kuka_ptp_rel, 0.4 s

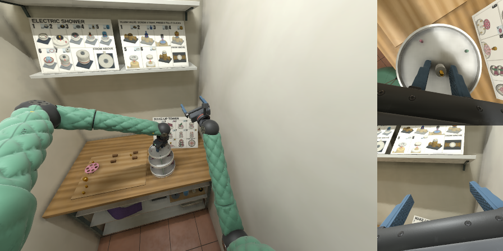R joints 21 -5 -18 117 17 -35 154, 816 47 1395, 85 48 24, 42 -87 26, 110. L joints 90 43 -117 104 -112 75 130, 767 270 1045, 14 27 -95, 89 -46 0, 36. Torso joints 943. Base. Camera 153 11 1718, 80 6 -59, 8 -100 0

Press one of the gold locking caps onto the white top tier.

R: PTP_REL {A1 -0.02, A2 0.04, A3 0.02, A4 0.06, A5 0.04, A6 0.00, A7 0.01}
L: PTP_REL {A1 1.16, A2 0.62, A3 0.76, A4 1.08, A5 0.93, A6 1.36, A7 -0.38}
